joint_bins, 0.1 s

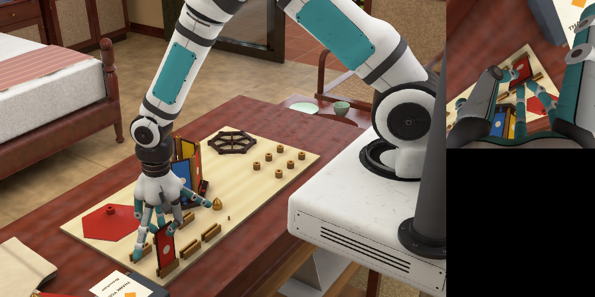R joints -21 41 112 1 28 21, 492 178 136, 0 0 -100, 100 0 0, 22, tips 0 -19 147, 113 -37 129, 12 16 146, -11 15 147, -113 -37 129. Torso joints 759. Base. Camera -240 844 875, 56 -68 -49, -78 -62 -4

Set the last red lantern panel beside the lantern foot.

128 128 128 128 128 128 35 128 128 128 128 128 128 128 128 128 128 128 128 128 128 128 128 128 128 128
